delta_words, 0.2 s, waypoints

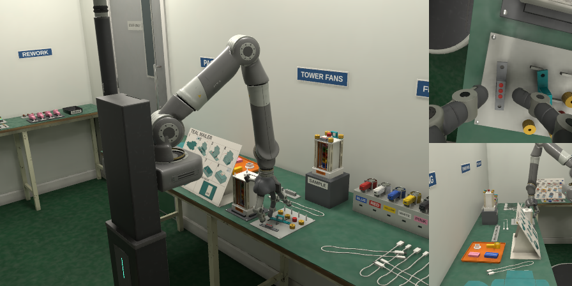R 177 820 1572, 0 100 0, 66 0 75, 30, tips 0 -28 176, 30 125 157, 0 25 178, -30 122 160. Base. Camera 881, -1 31 95, 100 4 0

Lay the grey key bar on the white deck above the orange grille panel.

R down 27 cw 1 close 10t500504499i500499501m500495499r500503498 B499500500
